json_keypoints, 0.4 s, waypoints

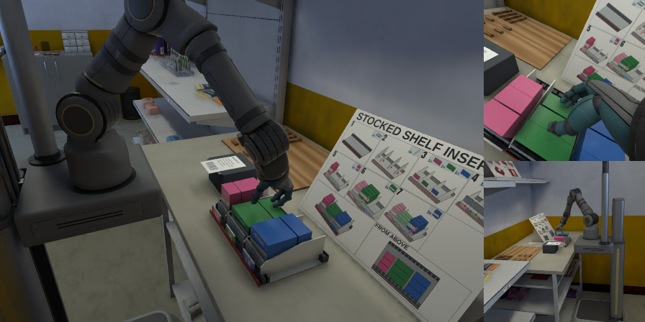R 389 -198 92, -24 40 -88, 97 1 -25, 40, tips 13 13 105, 18 66 105, 3 66 105. Base. Camera 67 -730 495, 39 81 -44, 90 -42 3
{"arm": {"points": [416.9, -246.6, 198.5, 359.3, -198.4, 100.1, 417.7, -197.9, 84.8], "thumb": [13.1, 12.7, 104.8], "index": [17.7, 65.8, 105.3], "middle": [3.4, 65.7, 105.5]}, "base": [0.0, 0.0, 0.000]}

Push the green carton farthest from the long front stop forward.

{"arm": {"points": [415.1, -247.0, 192.0, 357.8, -196.8, 94.4, 416.3, -196.2, 79.1], "thumb": [13.1, 13.0, 104.8], "index": [18.2, 65.8, 105.3], "middle": [3.4, 65.4, 105.4]}}
